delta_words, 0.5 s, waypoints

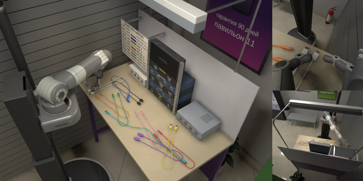R -378 1307 1424, -50 69 -53, -80 -13 58, 31, tips 0 -28 157, 30 124 157, 0 26 160, -30 125 157. Camera 1338, 0 69 73, 100 0 0

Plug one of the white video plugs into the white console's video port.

R right 9 near 2 cw 1 open 1t500500500i500500500m500500500r500499501
